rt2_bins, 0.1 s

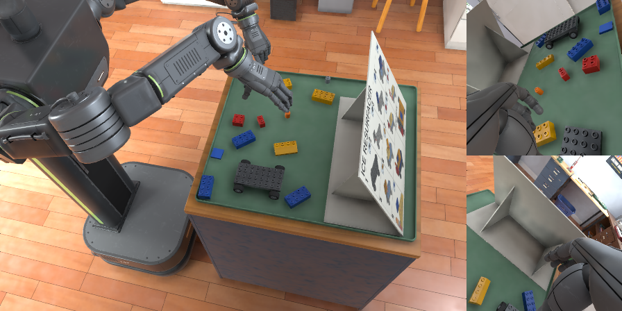R 563 39 273, 0 0 -100, 100 0 0, 81, tips 13 -10 103, 18 89 104, 3 90 105, -11 90 102, -24 88 86. L 469 313 91, 1 -1 -100, -65 76 -2, 37, tips 13 -5 100, 13 -73 100, 5 -36 62, -9 -34 55, -18 -33 49. Base. Camera 691 -512 958, -21 48 -85, 97 24 -10

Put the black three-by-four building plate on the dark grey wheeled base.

0 128 128 128 128 128 128 0 128 128 128 128 128 128 128 128 128 128 128 128 128 128 128 128 127 124 128 129 114 151 128 129 127 128 127 128 128 128 128 128 128 128 128 128 128 128 128 128
